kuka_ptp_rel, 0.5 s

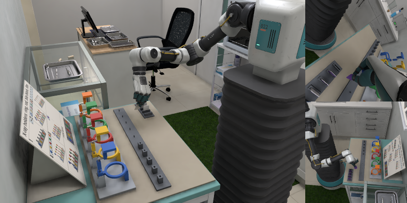R joints 4 46 108 67 -88 -77, 405 -378 96, 22 -24 -94, 6 97 -23, 0, tips 15 42 124, 16 54 125, 7 45 63, -11 43 56, -22 42 51. Torso joints 448. Base. Camera 916 563 686, -46 -75 -48, -85 53 -1

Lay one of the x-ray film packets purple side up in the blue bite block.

PTP_REL {A1 3.98, A2 -13.61, A3 1.55, A4 -25.21, A5 -7.73, A6 -16.25}
